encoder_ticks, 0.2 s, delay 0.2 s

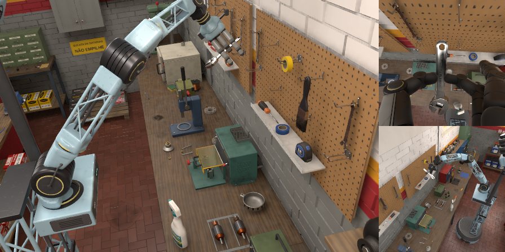R joints 3 39 65 65 119 -71 -36, 848 380 936, 56 6 -83, 3 -100 -5, 12, tips 0 -21 158, 30 95 176, 0 15 160, -30 94 177. Torso joints 956. Camera 439 -1030 1476, 11 83 -54, 98 -20 -10
2087,2496,2787,2785,3407,1235,1643,12,0,-21,158,30,95,176,0,15,160,-30,94,177,956

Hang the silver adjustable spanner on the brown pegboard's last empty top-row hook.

2024,2558,2757,2641,3357,1232,1578,0,0,-4,147,30,95,176,0,-13,141,-30,94,177,956
